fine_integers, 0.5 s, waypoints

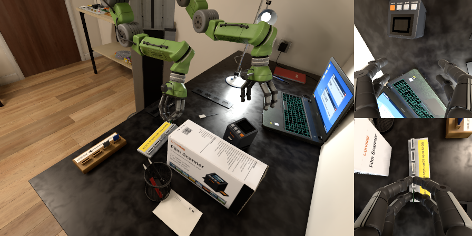R 520 40 821, 40 -19 -90, -64 -76 -13, 0, tips 18 -6 146, 18 7 146, -18 8 146, -18 -6 147. L 523 400 894, 31 14 -94, -90 -29 -34, 100, tips 18 58 146, 18 -58 147, -18 -58 147, -18 58 147. Base. Camera 1058 -51 1303, -73 17 -66, 15 99 8
51974,3961,82123,28278,-10731,7093,0,1842,-600,14627,1842,653,14600,-1842,776,14644,-1842,-634,14652,52254,40029,89357,-22889,16603,-2400,9996,1807,5772,14627,1842,-5824,14676,-1842,-5782,14655,-1842,5815,14656,0,0,0

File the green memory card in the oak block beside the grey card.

56492,-6208,85340,27656,-11025,6674,0,1842,-380,14513,1842,327,14418,-1842,333,14467,-1842,-227,14467,52259,40004,89367,-22882,16599,-2389,10005,1808,5822,14628,1842,-5830,14677,-1842,-5853,14649,-1842,5852,14663,3,-21,0
